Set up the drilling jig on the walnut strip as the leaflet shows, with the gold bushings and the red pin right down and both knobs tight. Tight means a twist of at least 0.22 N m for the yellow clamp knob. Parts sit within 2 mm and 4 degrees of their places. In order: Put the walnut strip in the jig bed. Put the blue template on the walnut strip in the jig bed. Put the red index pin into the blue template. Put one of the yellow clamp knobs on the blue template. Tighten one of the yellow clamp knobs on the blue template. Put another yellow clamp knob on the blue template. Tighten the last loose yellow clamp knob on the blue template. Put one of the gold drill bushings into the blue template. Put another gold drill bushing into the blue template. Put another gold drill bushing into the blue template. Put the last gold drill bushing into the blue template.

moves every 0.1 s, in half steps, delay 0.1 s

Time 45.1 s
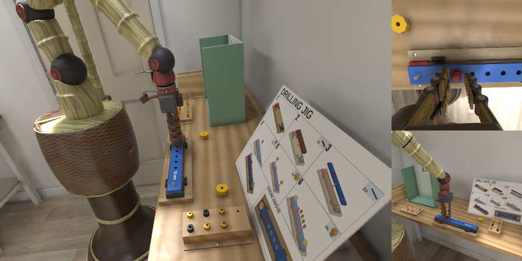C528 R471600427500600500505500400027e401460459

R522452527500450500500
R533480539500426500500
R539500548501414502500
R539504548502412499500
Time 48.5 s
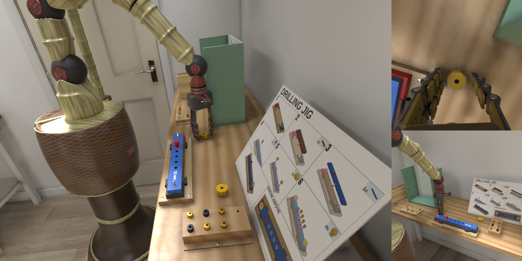C528 R496616458500600500592500539053e424470467

hold
hold
hold
hold
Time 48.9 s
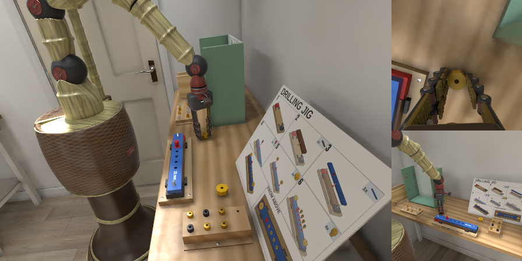C528 R496616458500600500592500539033e424470467

hold
hold
hold
R496482497
R494464496500498500500
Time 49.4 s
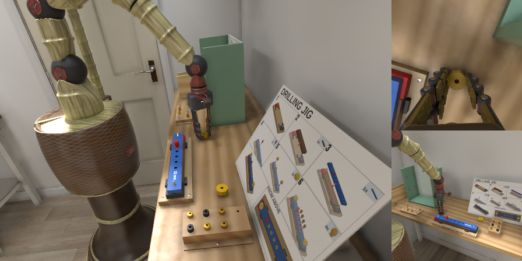C528 R496616458500600500592500539032e424470467

R485444492500490500500
R470434488502478499500
R445434480502458499500
R425438470501444502500
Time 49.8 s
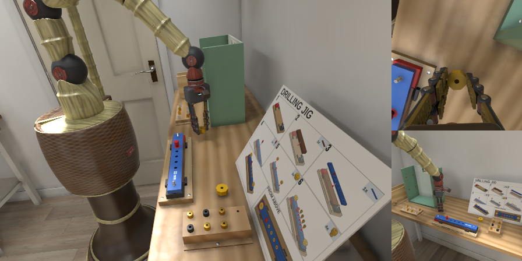C528 R493606456501600500589499546032e417464467

R416442466501436502500
R419448467501438502500
R429474473499446503500
R445500480499458503500
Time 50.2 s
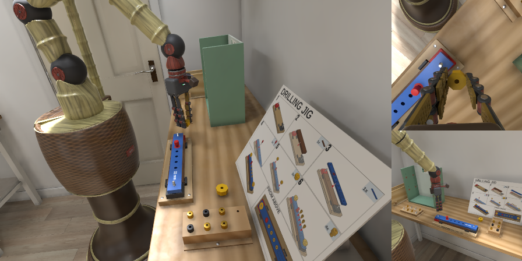C528 R477594450501600501562499579032e400455467

R470522488499476503500
R488528495
R495520498500498500500
R497504499
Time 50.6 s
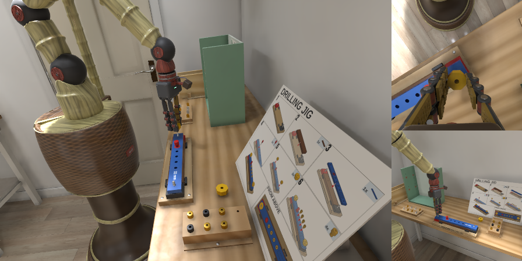C528 R470598447499600500545500589032e398455466

hold
hold
R498500501
R500504500
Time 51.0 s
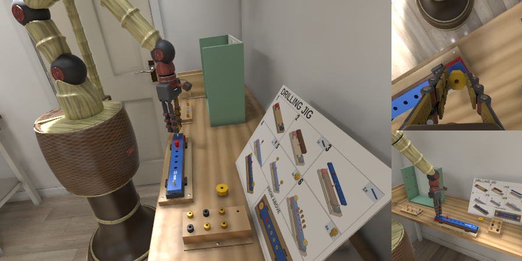C528 R470599447500600500545500589032e398455466

R500506500
R499504498
R497506499
R497506499
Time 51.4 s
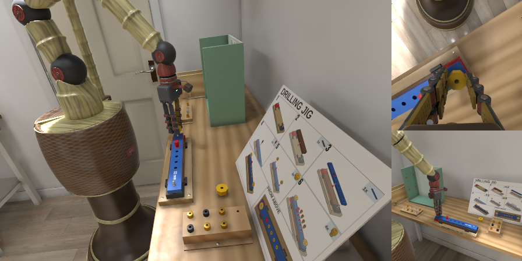C528 R470600447500600500545500589032e399456466

R497504499
hold
hold
hold
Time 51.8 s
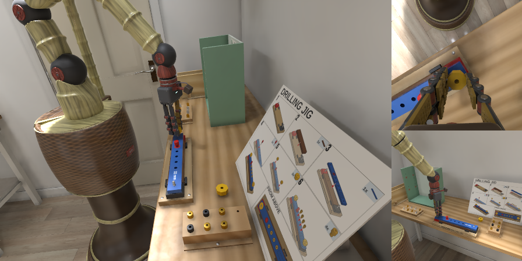C528 R470601447500600500545500589032e400456466

R497500499
R497506499
R497506499
R497502499500504500500
R497498499500530500500
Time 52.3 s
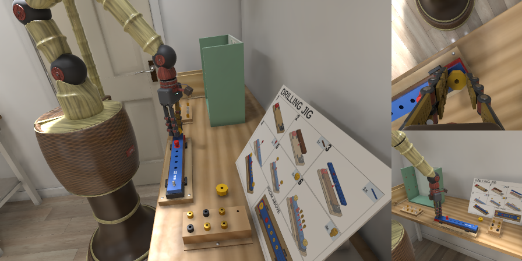C528 R470603447500600500545500589033e401457466

R497498499500560500500
R497498499498586501500
R497498499498604501500
R497498499498612501500
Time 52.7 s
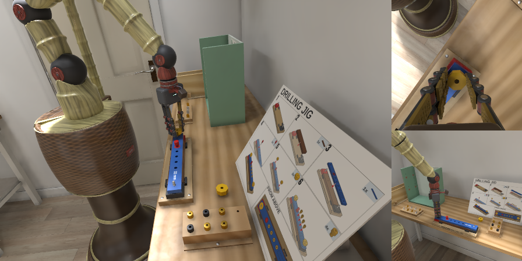C528 R470603447500600500587500550033e401457466

R496498497498612501500
R496498497496612502500
R496498497496614502500
R496498497496614502500
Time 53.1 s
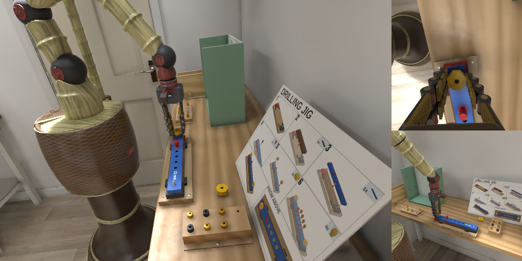C528 R470603447501600500598499481033e401456466

R496498497498614501500
R496498497498614501500
R495498498498614501500
R495496498498614501500
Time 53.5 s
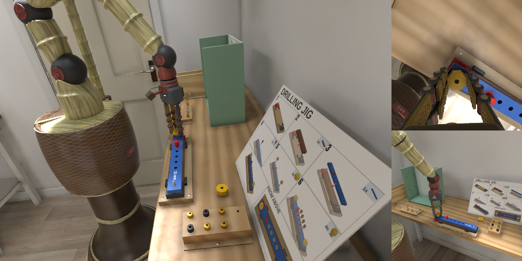C528 R470603447501600500552500415032e402456466

R495496498499614503500
R495496498499612503500
R495496498499612503500
R495496498498614501500
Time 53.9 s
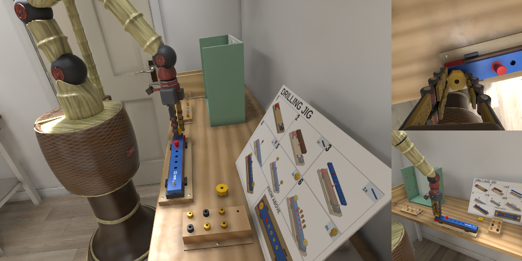C528 R470603447500600500463500407032e402456465

R494496501499614503500
R494496501499614503500
R494496501497614504500
R496496500497614504500
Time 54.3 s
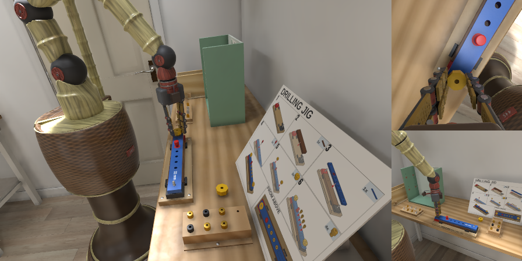C528 R470603447501600500411501455032e402455465

R496496500499614503500
R496496502499614503500
R496494502499612503500
R496494502499612503500
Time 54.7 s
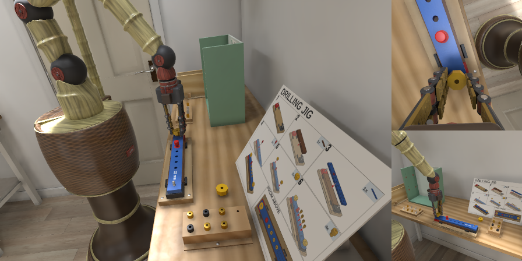C528 R470603447501600500406501535032e402455465

R496494502499614503500
R498494501499614503500
R498494501501612502500
R498494501500598500500
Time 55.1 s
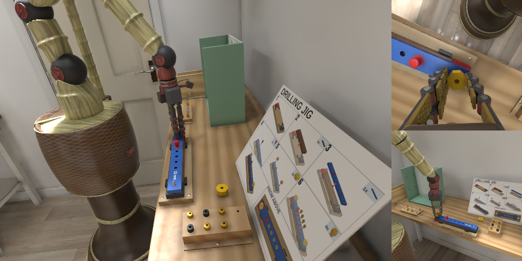C528 R470603447500600500471500596032e403455465

R497494499500578500500
R497494499500544500500
R497494499500516500500
hold
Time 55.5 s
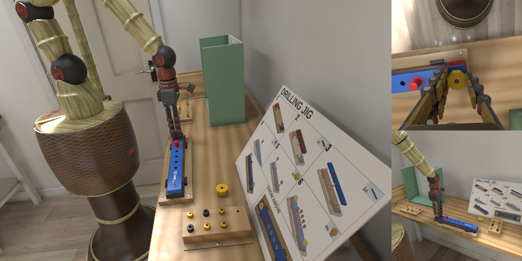C528 R470603447500600500507500600032e403455465

hold
R497494499500500500510
hold
hold
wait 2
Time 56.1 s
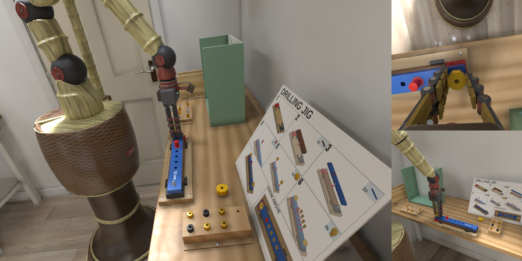C528 R470603447500600500508500600032e403455465

hold
hold
hold
R499498498500484500500
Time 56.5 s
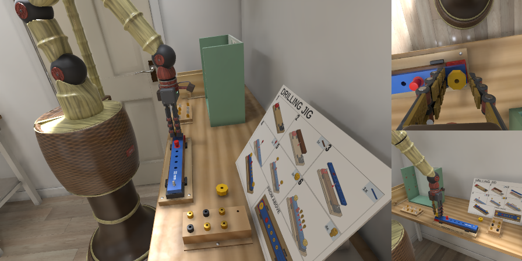C528 R470603447500600500508500600043e403454465

R497498499500456500500
R497498499502426499500
R497498499503404501500
R497496499502392499500
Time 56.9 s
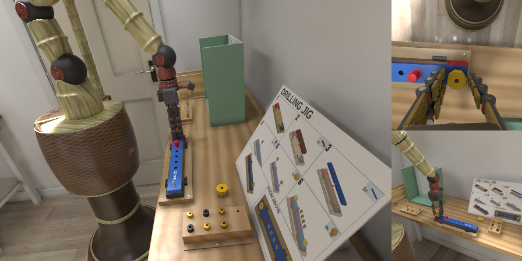C528 R470603447500600500470500595043e404454465

R497496499502388499500
R497498499502386499500
R497498499500386500500
R497498499500386500500
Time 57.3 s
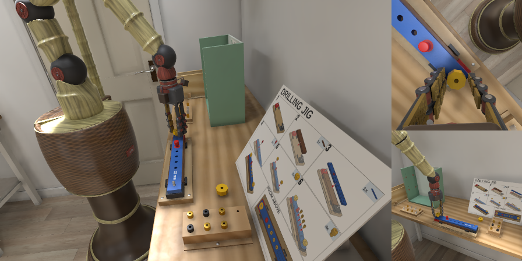C528 R470603447500600500415500553043e404454465

R497496499502386499500
R499496498502386499500e502506499
R499498498502388499500
R497498499502388499500
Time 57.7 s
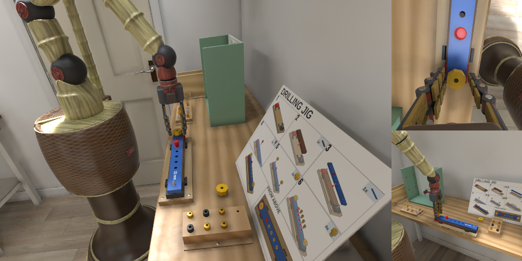C528 R470603447500600500404500473043e404454465

R497496499502386499500
R497498499500386500500
R497498499500386500500
R497498499502388499500
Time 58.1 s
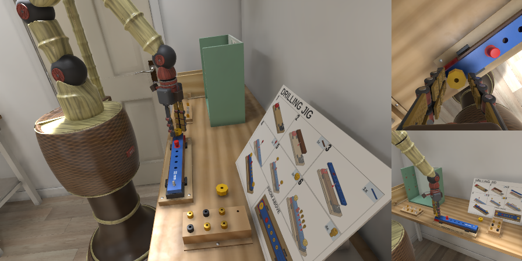C528 R470603447500600500455500411043e404454465

R497498499502388499500
R497498499502386499500
R499496498500386500500
R499496498500388500500
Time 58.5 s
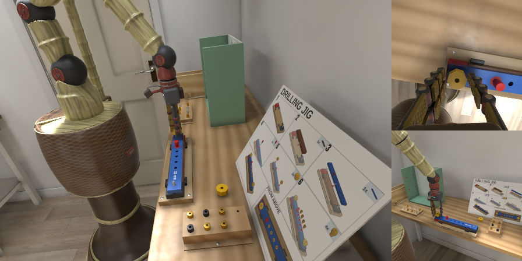C528 R470603447500600500535500406043e404454465

R497496499502388499500
R497498499502386499500
R497498499502386499500
R497498499502386499500
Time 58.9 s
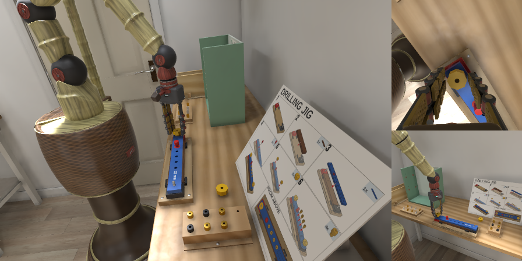C528 R470603447500600500592500461043e404454465

R497498499502386499500
R497498499500386500500
R497498499500388500500
R497496499502396499500
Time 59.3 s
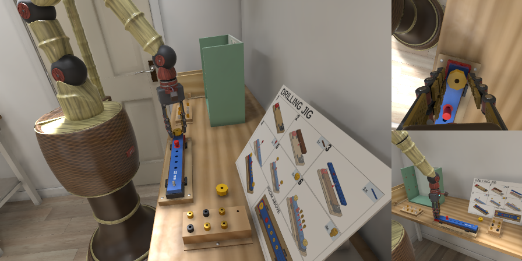C528 R470603447500600500591500542043e405454465

R497496499502412499500
R497496499502438499500
hold
R497498499500494500500
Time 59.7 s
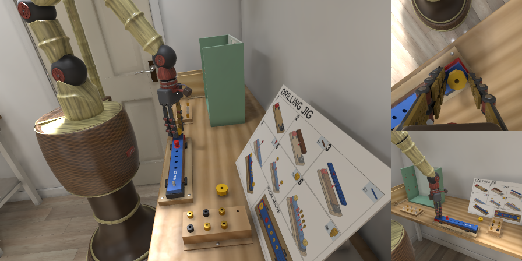C528 R470603447500600500548500588043e405453465

hold
R497496499500500500480
R499496498
hold
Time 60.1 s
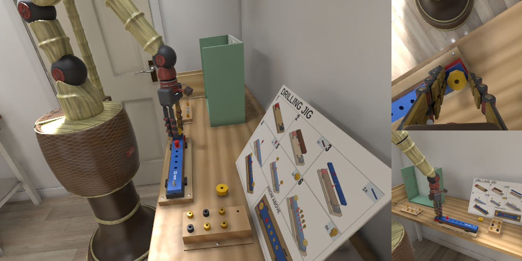C528 R470603447500600500545500589043e405453465

hold
hold
hold
hold
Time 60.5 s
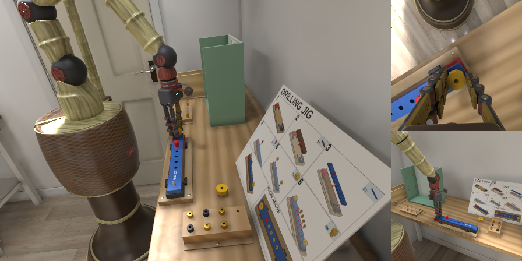C528 R470603447500600500545500589034e405454465

hold
R496498497500516500500
R496498497500544500500
R496498497498572501500
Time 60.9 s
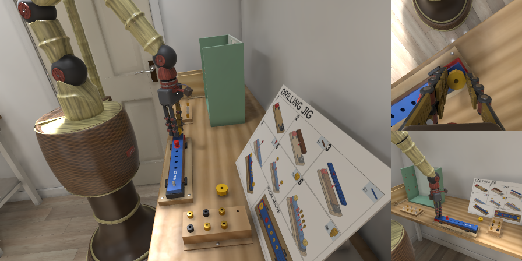C528 R470603447500600500553500585033e405454465

R496498497498596501500
R496498497497610499500
R495498498498614501500
R495498498498614501500
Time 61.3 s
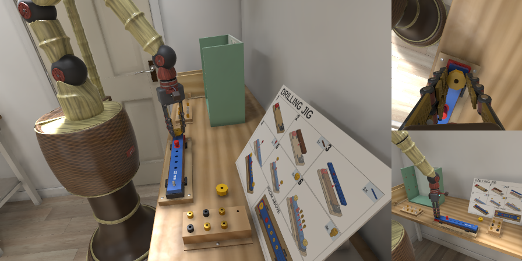C528 R470603447501600500595499531033e405453464

R495498498498614501500
R495498498499614503500
R495498498499614503500
R495498498499616503500
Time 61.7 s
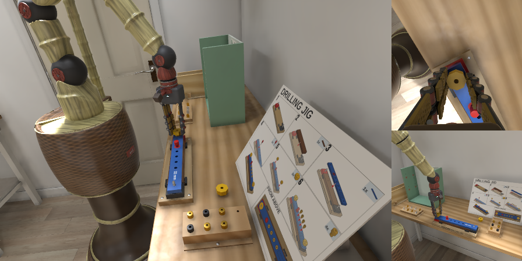C528 R470603447501600500588499452033e405453464

R495498498499616503500
R496498500499614503500
R496498500499614503500
R494498501498614501500
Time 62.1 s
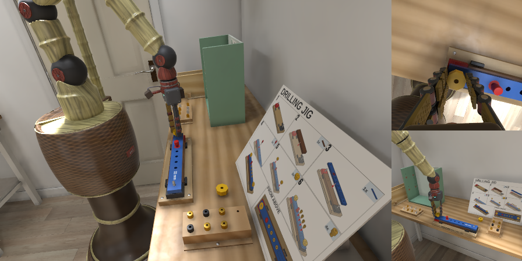C528 R470603447500600500523500403033e406453464

R494498501500614500500
R496498500500614500500
R496498500498612501500
R496498500498612501500
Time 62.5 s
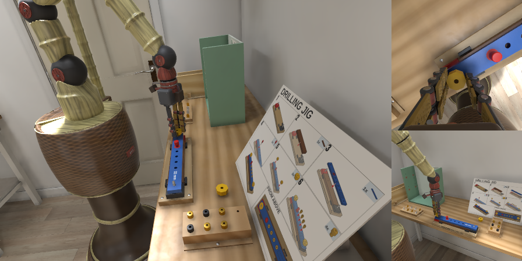C528 R470603447500600500444500417033e406453464

R496498502498614501500
R496498502499614503500
R496498502499614503500
R498498501499614503500
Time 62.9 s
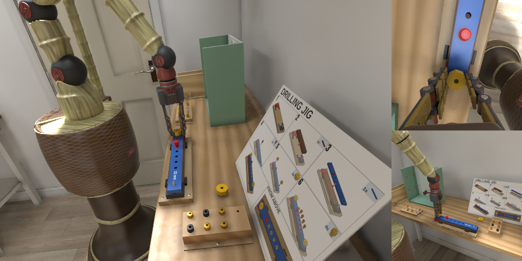C528 R470603447501600500401501485033e406453464

R498498501499614503500
R498498501499612503500
R497498499499612503500
R497498499499614503500
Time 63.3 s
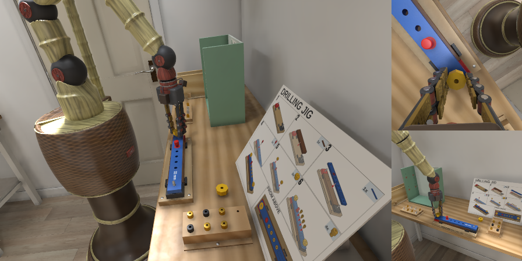C528 R470603447500600500428500569033e406452464

R497498499500614500500
R497498499500604500500
R497498499500590500500
R497498499500562500510
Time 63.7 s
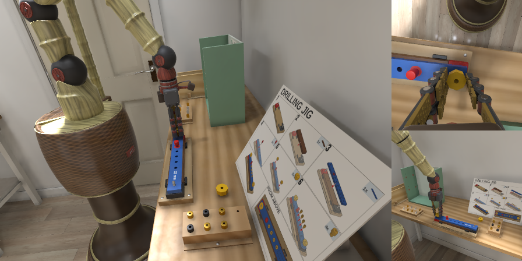C528 R470603447500600500487500599033e406452464

R497498499500530500509
hold
hold
hold
